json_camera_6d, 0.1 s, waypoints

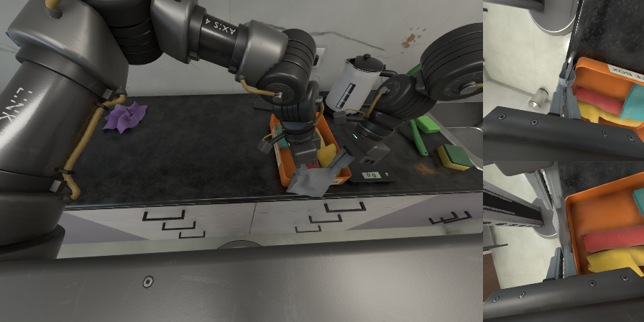R 264 20 459, -28 70 66, -8 -70 71, 4. L 170 25 456, 30 68 67, -2 -70 72, 5. Base. Head -3 56. Camera 522, 0 -56 -83
{"right": {"position": [0.264, 0.020, 0.459], "rotation": [-0.956, -0.149, -0.253, -0.080, -0.698, 0.712], "gripper": 0.004}, "left": {"position": [0.170, 0.025, 0.456], "rotation": [-0.953, 0.232, 0.197, -0.021, -0.696, 0.718], "gripper": 0.005}, "base": [0.000, 0.000, 0.000], "head": [-0.054, 0.979]}

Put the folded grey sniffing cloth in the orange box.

{"right": {"position": [0.264, 0.015, 0.472], "rotation": [-0.958, -0.140, -0.251, -0.077, -0.715, 0.695], "gripper": 0.004}, "left": {"position": [0.169, 0.019, 0.470], "rotation": [-0.957, 0.219, 0.192, -0.025, -0.720, 0.693], "gripper": 0.000}, "base": [0.000, 0.000, 0.000], "head": [-0.058, 0.978]}
